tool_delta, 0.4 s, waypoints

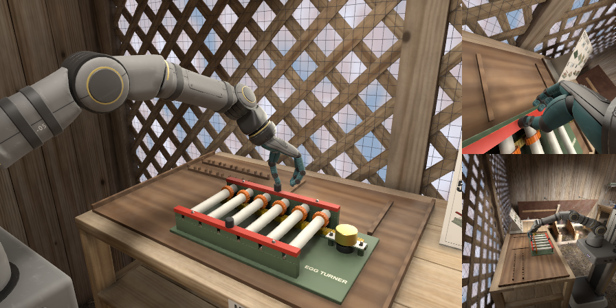R 115 339 755, -1 100 0, 99 1 -12, 21, tips 12 22 104, 18 56 106, 3 56 105. Base. Camera 1300, -1 34 94, 100 4 0

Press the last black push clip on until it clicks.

R499500514499499500500t500500500i500500500m500500500 B500500500
